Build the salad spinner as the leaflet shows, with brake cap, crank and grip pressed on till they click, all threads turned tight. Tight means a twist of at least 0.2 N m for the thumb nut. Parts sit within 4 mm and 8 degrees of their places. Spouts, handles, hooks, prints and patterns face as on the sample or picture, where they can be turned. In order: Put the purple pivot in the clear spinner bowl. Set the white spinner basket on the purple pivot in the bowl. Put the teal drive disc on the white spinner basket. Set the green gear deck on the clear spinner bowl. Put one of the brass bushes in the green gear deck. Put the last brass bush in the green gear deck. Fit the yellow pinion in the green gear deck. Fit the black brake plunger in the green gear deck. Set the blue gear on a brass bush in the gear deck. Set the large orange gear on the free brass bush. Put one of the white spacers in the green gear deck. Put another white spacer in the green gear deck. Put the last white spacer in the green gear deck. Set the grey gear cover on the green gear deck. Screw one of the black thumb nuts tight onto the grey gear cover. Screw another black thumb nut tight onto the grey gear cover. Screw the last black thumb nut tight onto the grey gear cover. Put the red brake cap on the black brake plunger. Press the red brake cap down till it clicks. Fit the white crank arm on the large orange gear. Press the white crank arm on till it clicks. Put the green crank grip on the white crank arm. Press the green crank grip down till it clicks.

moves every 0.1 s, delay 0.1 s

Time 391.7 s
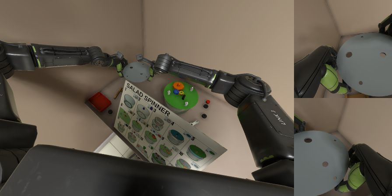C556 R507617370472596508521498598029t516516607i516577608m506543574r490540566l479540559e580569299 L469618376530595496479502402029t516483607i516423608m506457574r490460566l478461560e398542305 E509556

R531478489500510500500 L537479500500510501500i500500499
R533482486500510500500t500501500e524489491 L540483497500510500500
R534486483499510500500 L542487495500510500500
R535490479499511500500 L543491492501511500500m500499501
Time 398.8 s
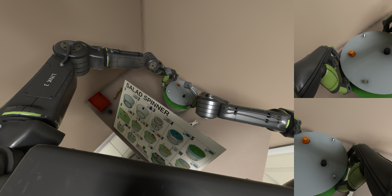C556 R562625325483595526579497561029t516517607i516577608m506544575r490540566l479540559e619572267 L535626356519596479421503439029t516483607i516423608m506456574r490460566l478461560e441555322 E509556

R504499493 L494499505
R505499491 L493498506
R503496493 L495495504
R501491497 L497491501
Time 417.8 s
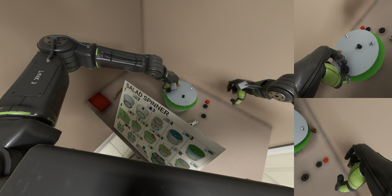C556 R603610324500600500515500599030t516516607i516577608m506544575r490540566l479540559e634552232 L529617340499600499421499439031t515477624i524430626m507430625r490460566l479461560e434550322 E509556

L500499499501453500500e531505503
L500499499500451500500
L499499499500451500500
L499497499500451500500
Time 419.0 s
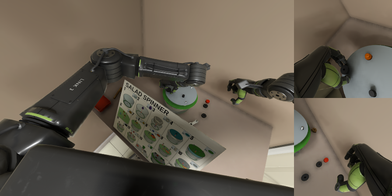C556 R602609324500600500515500599030t516516607i516577608m506544575r490540566l479540559e633552233 L529616340499600500558500418031t515477624i524430626m507430625r490460566l479461560e468559319 E509556

L499498499t500495500i500506500m500505500
Li500506500m500505500
Lt500496500i500506500m500505500
L498499499t500501500i500506500m500505500
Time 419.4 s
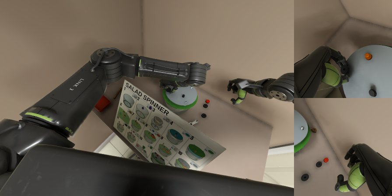C556 R602609325500600500515500599030t516516607i516577608m506544575r490540566l479540559e633552233 L529616340499600500557500418023t515473624i524436626m507435626r490460566l479461560e468558319 E509556

Lt500499500i499502500m500501500
Lt501491498i499504498m499503498r500500499l500500499
L499499499500503499500t502482495i498506497m499506497r500500497l500500497
L499499499500515500500t502478493i498509496m499508496
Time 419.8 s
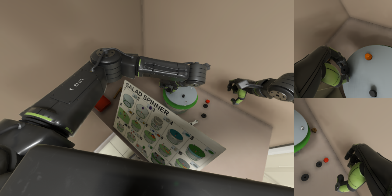C556 R602609324500600500515500599030t516516607i516577608m506544575r490540566l479540559e633552232 L529616340499600500557500418020t515473624i524438626m506437625r490460565l479461559e467558319 E509556

L499499500500530500500r500500497l501500497e479490506
L499498500500542500500i499511497m500509497r500500497
L498498500500549500500t500481494l501499498
L499498499500552500500r500500497l500500498e455488505
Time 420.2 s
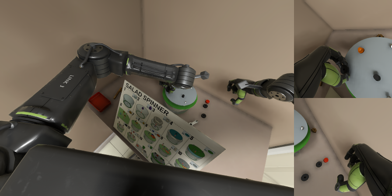C556 R602610325500600500515500599030t516516607i516577608m506544575r490540566l479540559e633552233 L529616340499600500512500401018t516471624i524438625m506438625r490460561l479461555e458556322 E509556

L499499499500553500500
L499499499500553500500i498510497m500509496r500499497l500500498
L499499499500551500500e466492498
Re500498502 L499499499500545499500e479485498
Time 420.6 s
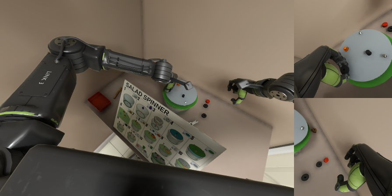C556 R603609324500600500515500599030t516516607i516577608m506544575r490540566l479540559e633552232 L529616340499600500438499421018t515471624i524439625m507437625r490460558l479460553e440552323 E509556

L499499499499538499500r499499499l500499499
L499499499499534500500
L499499500500533500500
L499499500500532500500r500499499l500499499
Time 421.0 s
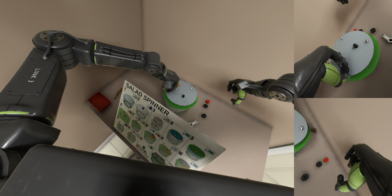C556 R603610324500600500515500599030t516516607i516577608m506544575r490540566l479540559e633552232 L529616339499600500406499466018t515471624i524439625m507438625r490459557l478459552e434547322 E509556

L499499500500532500500e503526500
L499499499500535500500t501483495i498508497m499508497r500499499e508541499
L499499499500539500500t500486497i499506498m499506498r500499499e518543498
L498500499500543500500
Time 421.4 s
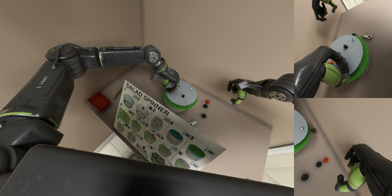C556 R603610324500600500515500599030t516516607i516577608m506544575r490540566l479540559e634552232 L529616340499600500401499515018t515471624i524439625m506438625r490458556l478458551e435557322 E509556

L498500498500548500500
L499500498501550500500t501484495i498508498m500507497
L499500498500546500500t501483495m500508497
L499500498500537500500t501481494i498509497m500509496
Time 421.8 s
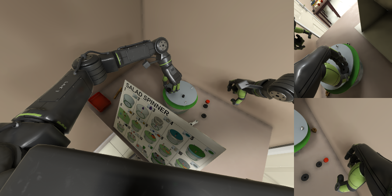C556 R603609324500600500515500599030t516516607i516577608m506544575r490540566l479540559e633552232 L529616340500600500434500575018t514472624i524439626m506438625r490457556l478458551e450565321 E509556

L499500498501521500500t502480493
L498500499
L497499500501501501500t501483495i499508497m500507497
Lt501483495m500508497
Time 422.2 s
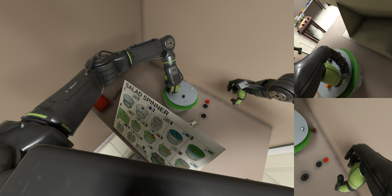C556 R602609324500600500515500599030t516516607i516577608m506544575r490540566l479540559e633552232 L529616339501600500456501590018t515471624i523439625m506437625r490457556l478458551e461564320 E509556

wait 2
Lt500489497i499505498m500505498
Lt500498500i500501500m500501500
Lt500502500i500498500m500498500
Lt500503500i500496500m500496500
Lt500505500i500493500m500494500r500501501l500501501
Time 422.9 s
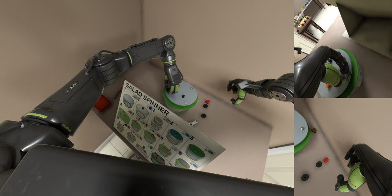C556 R602609324500600500515500599030t516516607i516577608m506544575r490540566l479540559e633552232 L529616340500600500456500590021t514473624i524437626m507436625r490457556l478458551e462564320 E509556

Li500494500m500495500r500501502
Lt501501500r500500505l501502505
Lr500501504l501501503
L499499499500495500500r500501507l501502504
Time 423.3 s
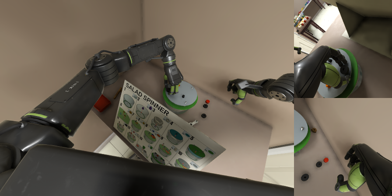C556 R602609324500600500515500599030t516516607i516577608m506544575r490540566l479540559e633552232 L529616340500600500456500590032t514477624i524430625m507430625r490458558l478460553e462564320 E509556

L499499499500481500500l501502503
L498499500501466500500r500501504e460504504
L498499500501455499500l500500502
L498499500500450499500e452499501
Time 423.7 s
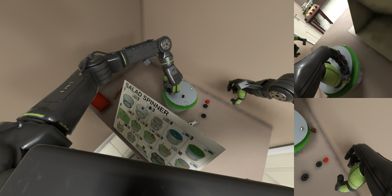C556 R602610324500600500515500599030t516516607i516577608m506544575r490540566l479540559e633552232 L529616340499600500434499575031t515476624i524430625m507430625r490460565l479462558e452565321 E509556

L499498499500452499500l500499501
L500498499500455499500l500499501
L501498499500458499500
L500499499500461499500e486491499
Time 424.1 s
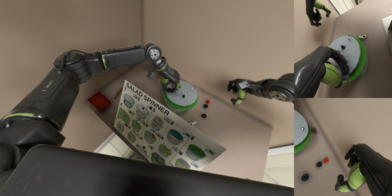C556 R603609324500600500515500599030t516516607i516577608m506544575r490540566l479540559e634552232 L529616340499600501401499514031t515476624i524430625m507430625r490460566l479461559e436563321 E509556

L499498499500462499500e493504498
L498499499500461499500
L498499500500459499500
L499499500500456499500
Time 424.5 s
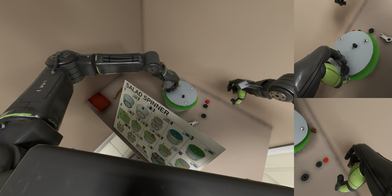C556 R603610324500600500515500599030t516516607i516577608m506544575r490540566l479540559e633552232 L529616340499600500409499458031t515476624i524430625m507430625r490460566l478461560e431563320 E509556

L500499500500451500500
L500499500500448500500
L500498500500447500500
L499499499500447500500e546507498
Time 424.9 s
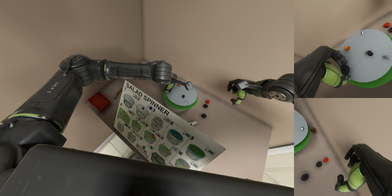C556 R603610324500600500515500599030t516516607i516577608m506544575r490540566l479540559e634552232 L529616340500600500458500409031t515476624i524430625m507430625r490460566l478461560e441567321 E509556

L498499499500447500500e549502496
L498499498500451501500e546490496
L499499498499457501500e541481496
L498499499500469501500e528481497
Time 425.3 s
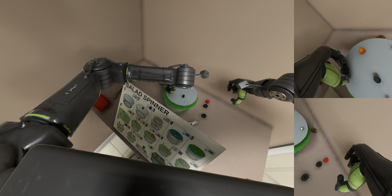C556 R603609324500600500515500599030t516516607i516577608m506544575r490540566l479540559e633552233 L529616340500600500532500405031t515476624i524430625m507430625r490460566l478461560e460567320 E509556

L498499499500485500500
hold
hold
hold
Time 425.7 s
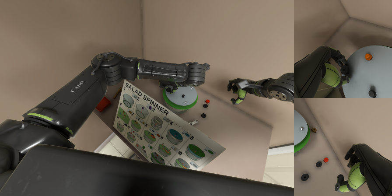C556 R602609325500600500515500599030t516516607i516577608m506544575r490540566l479540559e633552233 L529616340500600500557500418031t515476624i524430625m507430625r490460566l478461560e467562319 E509556

Lt500495500i500505500m500505500
L500498498
Lt500495500i500505500m500505500
Lt500501500i500505500m500505500
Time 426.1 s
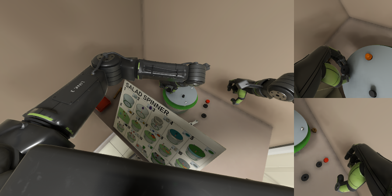C556 R602609325500600500515500599030t516516607i516577608m506544575r490540566l479540559e633552233 L529616340500600500557500418024t515473624i524434625m507434625r490460566l478461560e467562319 E509556

Li500505500m500505500
Lt500496499i499501499m500502499
L499499499t501486497i499503499m499503498r500499498l500500498
L499499499500503500500t502478494i499506498m499506497r500500497l501500497
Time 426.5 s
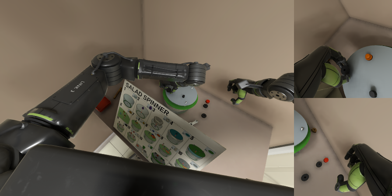C556 R602609324500600500515500599030t516516607i516577608m506544575r490540566l479540559e633552232 L529616340500600500557500418021t515474625i524438625m507437626r490460566l478461560e467562319 E509556

L499499499501515500500t502479493i499508497m499508496r500500497e490489504
L499499500501530500500i498510497m500510496r500500497l501499497e480481507
L498499500500542500500t501481494r500500497
L498498500500549500500r500500497l500500498
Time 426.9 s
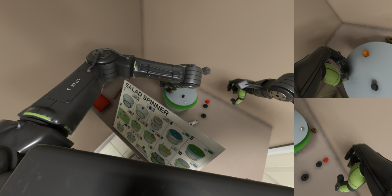C556 R602610325500600500515500599030t516516607i516577608m506544575r490540566l479540559e633552233 L529617340500600500537500407018t516469624i524437625m506436625r490460562l479461556e462559321 E509556

L499498500500552500500t500481494r500500497l500500498
L499499499500553500500
L499499499500553500500r500499498l500499498
L499499499500551500500e467493498
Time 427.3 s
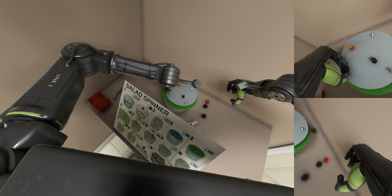C556 R602610324500600500515500599030t516516607i516577608m506544575r490540566l479540559e633552233 L529617340499600500463500407018t516470624i523437625m506437625r490460559l479460553e444556323 E509556

L499499499500546500500
L499499499500540500500t499481494r499499499l500499499
L500499500500537500500
L499499500500535499500
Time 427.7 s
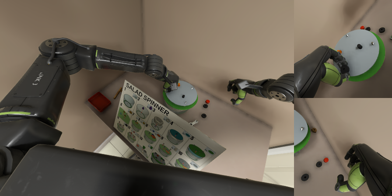C556 R603609324500600500515500599030t516516607i516577608m506544575r490540566l479540559e634552232 L529616339499600500413499451018t516470624i523437625m506437625r490459557l478459552e433552322 E509556

L499499500500534499500r500499499
L499499500500535500500e508521500
L499499499500539500500e517536499
L499500498500542500500
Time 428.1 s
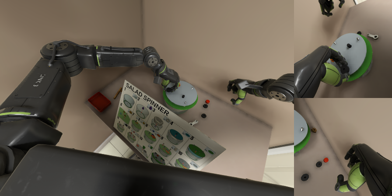C556 R603610324500600500515500599030t516516607i516577608m506544575r490540566l479540559e634552232 L530616340500600500400500500018t515470624i523437625m506437625r490458556l478458551e434556322 E509556

L498500498500546500500
L499500498501551501500
L499500498500549500500
L499500498500543500500
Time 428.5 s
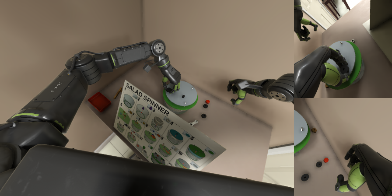C556 R603610324500600500515500599030t516516607i516577608m506544575r490540566l479540559e634552232 L530616340500600500422500563018t515470624i523438625m506437625r490458556l478458551e448565321 E509556

L499499498500529500500
L499499498501513500500
hold
hold
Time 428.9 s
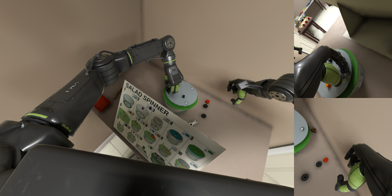C556 R602610324500600500515500599030t516516607i516577608m506544575r490540566l479540559e633552232 L529616339501600499456501590018t515470624i523438625m506437625r490458556l478458551e462564320 E509556

hold
hold
L499500500
hold
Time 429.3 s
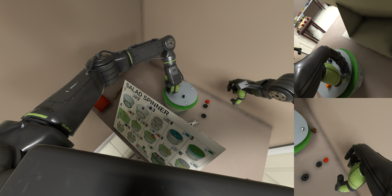C556 R602610324500600500515500599030t516516607i516577608m506544575r490540566l479540559e633552232 L530616339501600500456500590018t515470624i523438625m506437625r490458556l478458551e462564320 E509556

L499500500
hold
hold
Lt500486496i499506498m500507498
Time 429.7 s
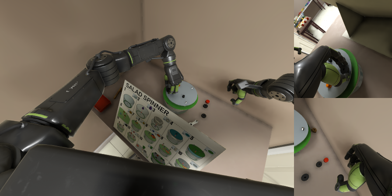C556 R603610325500600500515500599030t516516607i516577608m506544575r490540566l479540559e633552233 L530616340501600500456500590018t515470624i523438625m506437625r490458556l478458551e462564320 E509556

Lt500496499i500502499m500502499
Lt500501500i500499500m500499500
Lt500503500i500497500m500497500
Lt500505500i500494500m500495500r500500501
Lt500505500i500494500m500495500r500502503l500502504
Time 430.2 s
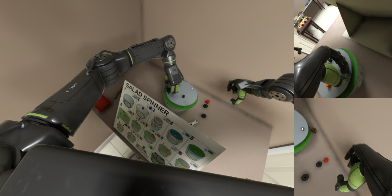C556 R602610325500600500515500599030t516516607i516577608m506544575r490540566l479540559e633552233 L530616340501600500456500590022t515472624i524436625m506434625r490458556l478458551e462564320 E509556

Lt500503500m500497500r500502506l500501503
Lr500501504l501501506
L499499499500497500500l501501504
L499499499500484500500r500500502l501501504
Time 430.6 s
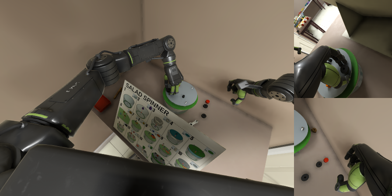C556 R602610324500600500515500599030t516516607i516577608m506544575r490540566l479540559e633552232 L530616340501600500456500590032t514477624i524430625m507430625r490460561l478460555e462564320 E509556

L498499499500469500500l500500502e464503505
L497499500501457500500t501499500r500500502
L498498500501451500500r500500502l500500501
L499498499500452499500r500500502
